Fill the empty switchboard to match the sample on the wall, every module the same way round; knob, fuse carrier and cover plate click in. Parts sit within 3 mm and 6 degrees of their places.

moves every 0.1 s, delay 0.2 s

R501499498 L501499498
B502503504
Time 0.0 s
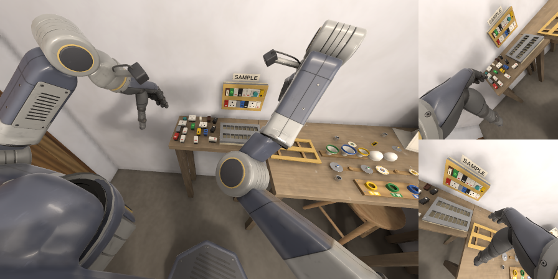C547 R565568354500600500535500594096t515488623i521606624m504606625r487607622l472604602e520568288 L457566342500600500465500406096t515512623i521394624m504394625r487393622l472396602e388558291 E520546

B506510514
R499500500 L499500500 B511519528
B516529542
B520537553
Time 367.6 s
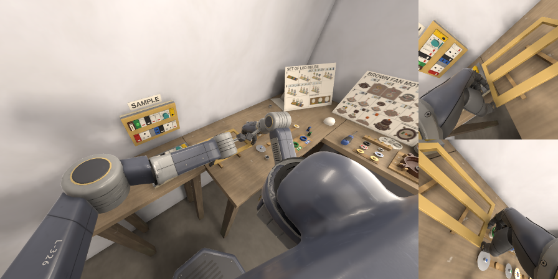C545 R552627377515598509449500586022t514521624i515573625m506543574r490540566l479539560e573622292 L499627346499600500552500415021t514479624i515428625m506457574r490460566l478461560e446564284 E465545

R450499487 L462498487500499499500e463498492
R450499486498498504500 L462498487t508501500e462498489
R452499486496498507500 L462498488e463496487
R452499486495497507500t507501500 L462498488501500499500t509501500e463497484
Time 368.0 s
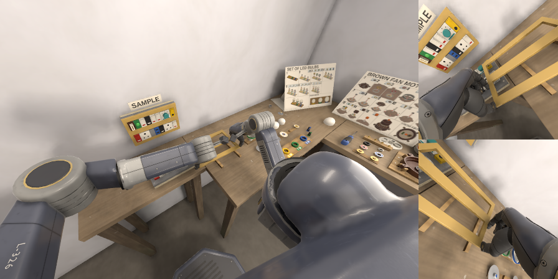C545 R533625373514599509448500585022t514521624i515572626m506543574r490540566l479539560e570623295 L482625341499600500554500416021t514479624i515428625m506457574r490460566l478461560e430563281 E465545

R451499485496497507500 L462498487501499499500i501498501e464498482
R451500485496498507500 L461498487500499499500t509500501e467498481
R451500485496498506500 L461498488500499499500e467497478
R453499486498498504500 L463498489e470496478
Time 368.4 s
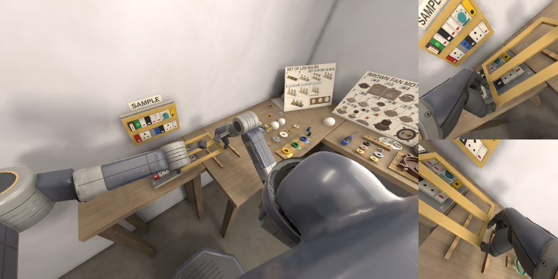C545 R514625369505600503446500584022t514521624i515572626m506543574r490540566l479539560e565623299 L463625335499600500555500417021t514479624i515428625m506457574r490460566l478461560e413561274 E465545

R455499486499498502500t507501500 L466498489i501499500
R459500486 L470498490501500499500t509501500
R464501487500498501500i501499499 L475499492501499499500
R473504490 L483503495
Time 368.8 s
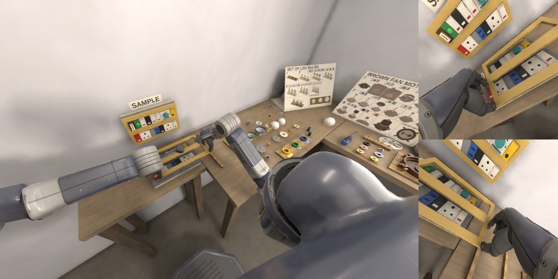C545 R496625365501600500445501583022t514521624i515572626m506543574r490540566l479539560e559622305 L445625330499600500556500417021t515478625i515428626m506457574r490460566l478461560e399560263 E465545

R481508492t508501500 L491507497i500499500
R488510493 L498508498e500502499
R493508494t505502500i501500500e500503496 L503507500t509501500
R495504495t502506500i501496500m500500499r500500499l500500499 L505503501
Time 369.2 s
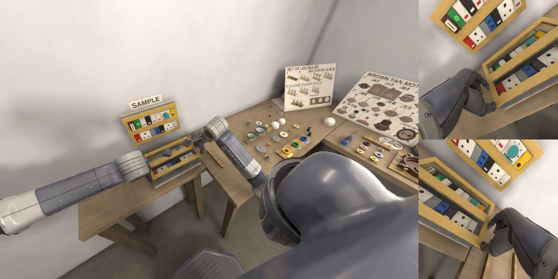C545 R488628363501600500444500583022t515521624i515572625m506543574r490540566l479539560e555622307 L437628328499600500557500418021t515479625i515428626m506457574r490460566l478461560e393561256 E465545

Rt502510499i501492499m500500497r500500497l500500497 Lt510501500
Rt502511498i501489498l501500497 L505498501i501498500
Rt504506499i501492499m500500497r500500497
Rt505501500i501496500m500500497r500500497l501501498
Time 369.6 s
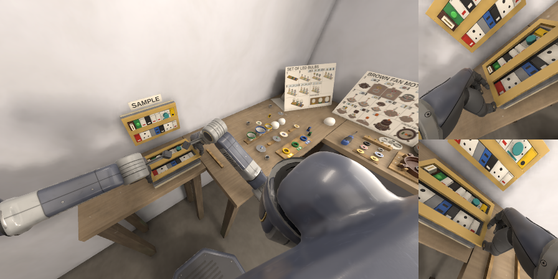C545 R487630362501600500444500583017t511526624i515571625m506543572r490540565l479539558e555623306 L437630328499600500557500418022t515479625i515428626m506457574r490460566l478461560e393562256 E465545

Rt505499500i501498500m500500497r500500497l500500498
Rt505499500i501499500m500500497l500501498 Lt508500500
Rt505499501i501499500m500501499r500501499 Li500498500
Rt504498501i501500500m500500501r500501500l500500501
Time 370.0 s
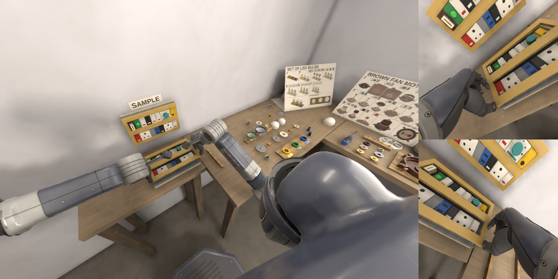C545 R487630362501600500444500583016t511526624i514570625m506543569r490540562l479540555e555623306 L437630328499600500557500418022t516479625i515428625m506457574r490460566l478461560e393562256 E465545

Rm500500502r500501501 Lt507500500
Rm500500503r500500502l500499502
R496500495500498501500t504498500l500500502
R496501494501498502500i501500500m500500502r500500502 L504499500502501500500i500499500
R495501493502499503500 L503500499504501501500t507500499
R495501492503500503500l500500501 L503500499504501502500
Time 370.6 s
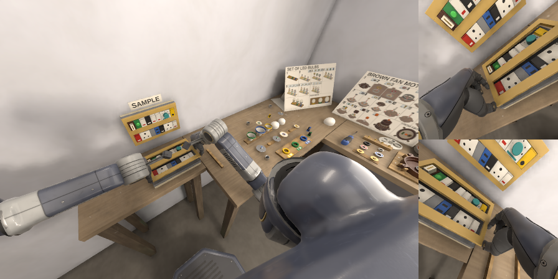C545 R487630362500600501444499583017t511525624i514571625m506543571r490541563l479539557e555623305 L437630327499600500557500418022t516479624i515428625m506457574r490460566l478461560e393562256 E465545

R496502492503500503500t504497501m500500501r500500501 L503500499504501502500
R496502492503499502500 L503500499504501501500t504500500
R495501493503499502500 L503500500504501501500t501495500i501505499m500500499r500500499l501500499
Lt501490499i502510498m500500497r500500497l501500497
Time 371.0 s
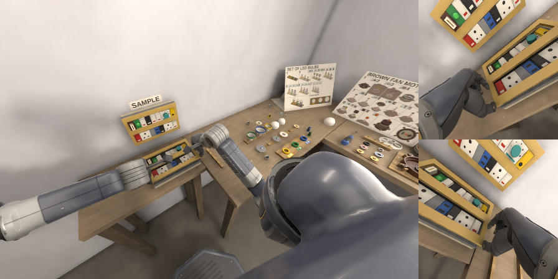C545 R487631361497600506445493584018t511525624i514572625m507543572r490541564l478540558e555626300 L436631327496600504556506417022t515479624i515428625m506457574r490460566l478461560e392562256 E465545

L504499500t502487498i502513497
Li502511498m500500497r500500497
Lt502496500i501505500m500500497r500500497l501500498
Rm500500501 Lt501502501i500500501m500500497l500500498
